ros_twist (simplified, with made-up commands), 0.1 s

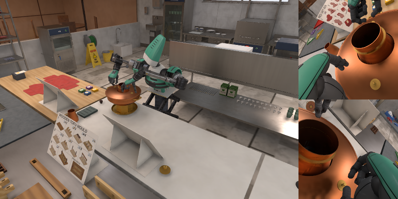R 481 -178 217, 7 0 -100, 96 28 7, 8, tips 17 31 107, 18 63 108, 7 44 74, -10 40 66, -21 39 59. L 519 44 239, 5 -5 -100, -47 88 -7, 96, tips 16 10 124, 22 -103 125, 5 -101 126, -10 -40 66, -21 -39 60. Base. Camera 1580 1115 981, -68 -55 -48, -62 78 0

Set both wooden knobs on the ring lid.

right_twist: {linear: {x: 0.000, y: 0.000, z: 0.000}, angular: {x: 0.00, y: 0.00, z: 0.00}}
right_gripper: {position: 0.008}
right_thumb: {thumb_x: 0.000, thumb_y: 0.000, thumb_z: 0.000}
right_index: {index_x: 0.000, index_y: 0.000, index_z: 0.000}
right_middle: {middle_x: 0.000, middle_y: 0.000, middle_z: 0.000}
right_ring: {ring_x: 0.000, ring_y: 0.000, ring_z: 0.000}
right_little: {little_x: 0.000, little_y: 0.000, little_z: 0.000}
left_twist: {linear: {x: 0.000, y: 0.000, z: 0.000}, angular: {x: 0.00, y: 0.00, z: 0.00}}
left_gripper: {position: 0.096}
left_thumb: {thumb_x: 0.000, thumb_y: 0.000, thumb_z: 0.000}
left_index: {index_x: 0.000, index_y: 0.000, index_z: 0.000}
left_middle: {middle_x: 0.000, middle_y: 0.000, middle_z: 0.000}
left_ring: {ring_x: 0.000, ring_y: 0.000, ring_z: 0.000}
left_little: {little_x: 0.000, little_y: 0.000, little_z: 0.000}
cmd_vel: {linear: {x: 0.000, y: 0.000}, angular: {z: 0.00}}
